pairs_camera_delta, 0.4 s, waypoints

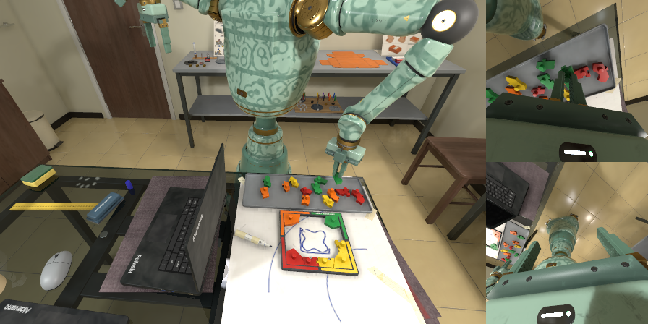R -285 -399 800, 3 78 63, -65 -46 60, 110. L 341 38 835, 3 78 62, 74 40 -53, 11. Base. Camera 1390, -3 -78 -63

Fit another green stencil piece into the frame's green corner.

R: position x=+0 y=+0 z=+0 | L: position x=-13 y=+31 z=-46 rotation rx=-1.2 ry=-33.2 rz=-26.7 grip=-4 | base forward=+0 left=+0 turn_left=+0.0
